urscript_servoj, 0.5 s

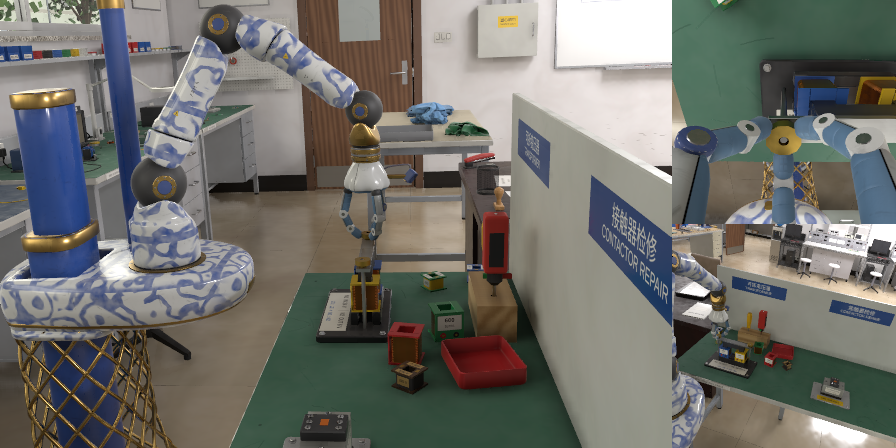R joints -31 23 -33 108 15 53 110, 486 27 153, 0 0 -100, -50 -87 0, 23, tips 0 -20 146, 16 9 146, -18 10 146. Torso joints 511. Base. Camera 575 -1364 545, -11 96 -26, 99 10 -4
servoj([-0.5414, 0.3984, -0.5837, 1.8919, 0.2693, 0.9247, 1.9199])
rq_move(214)
set_thumb([0.000, -0.020, 0.146])
set_index([0.016, 0.009, 0.146])
set_middle([-0.018, 0.010, 0.146])
set_torso([0.511])
set_base([0.000, 0.000, 0.0000])

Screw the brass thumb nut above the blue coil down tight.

servoj([-0.6588, 0.4331, -0.7333, 1.8919, 0.3500, 0.9452, 2.5662])
rq_move(241)
set_thumb([0.000, -0.007, 0.141])
set_index([0.000, 0.004, 0.137])
set_middle([-0.003, -0.002, 0.138])
set_base([0.000, 0.000, 0.0003])
